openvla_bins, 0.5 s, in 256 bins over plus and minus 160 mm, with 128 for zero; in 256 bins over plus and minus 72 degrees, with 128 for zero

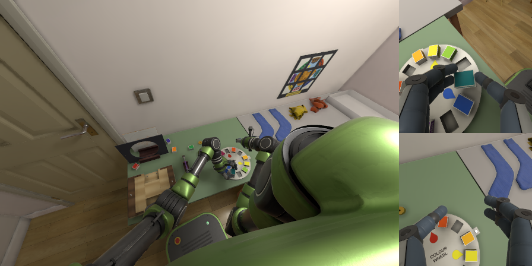R 290 38 817, 21 -10 97, 98 -4 -22, 60, tips 0 -39 145, 12 38 147, -12 38 147. L 198 227 784, 71 48 52, -30 87 -38, 28, tips 0 23 146, 12 -21 146, -12 -24 147. Base. Camera 1610, 0 -61 -79

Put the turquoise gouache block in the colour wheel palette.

128 128 128 128 128 128 121 128 128 128 128 128 128 128 128 128 128 135 137 127 128 129 54 128 129 128 128 128 128 128 128 128 128 128 128
